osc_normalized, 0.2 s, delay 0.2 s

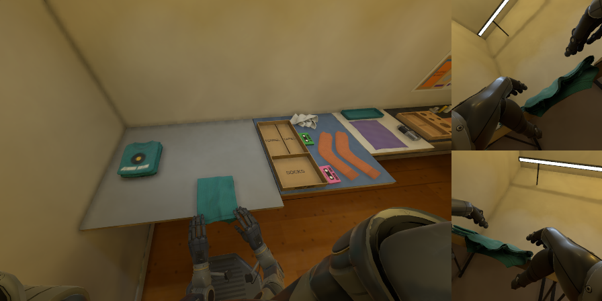R 309 -88 4, 81 50 -32, 37 -1 93, 95, tips 15 -8 124, 21 102 126, 4 102 125, -12 102 122, -27 98 106. L 308 68 3, 93 3 -37, -37 0 -93, 94, tips 15 8 124, 21 -101 126, 4 -101 125, -13 -102 121, -28 -99 105. Base. Camera 108 -11 740, 65 -9 -76, -14 -99 0

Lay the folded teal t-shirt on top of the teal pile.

[0.094, 0.018, -0.002, 0.000, 0.000, 0.000, -0.97, 0.000, 0.000, 0.000, 0.000, 0.000, 0.000, 0.000, 0.000, 0.000, 0.000, 0.000, 0.000, 0.000, 0.000, 0.000, 0.093, 0.001, 0.000, 0.000, 0.000, 0.000, -0.96, 0.000, 0.000, 0.000, 0.000, 0.000, 0.000, 0.000, 0.000, 0.000, 0.000, 0.000, 0.000, 0.000, 0.000, 0.000, 0.000, 0.000, 0.000]
